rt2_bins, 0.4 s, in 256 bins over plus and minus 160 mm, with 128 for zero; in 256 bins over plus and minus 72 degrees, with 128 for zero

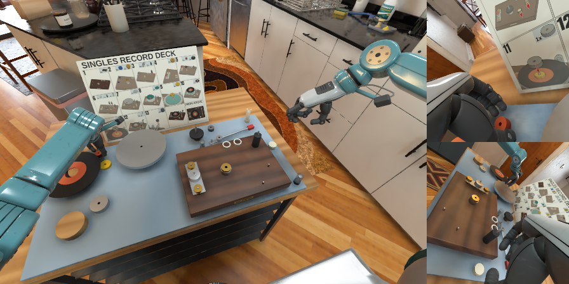R 457 -409 171, 0 0 -100, 43 90 0, 20, tips 16 22 106, 17 72 107, 7 43 74. L 677 239 30, 0 1 -100, -77 -64 0, 32, tips 15 -23 124, 24 -69 126, 6 -70 125. Base. Head -18 49. Camera 143 -24 561, 63 -20 -75, -30 -95 0

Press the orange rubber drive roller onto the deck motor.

0 128 128 128 128 128 128 201 128 128 128 128 128 128 128 128 128 124 132 127 128 128 128 247 128 123 128 128 132 128 128 133 128 128 128 128 128 128
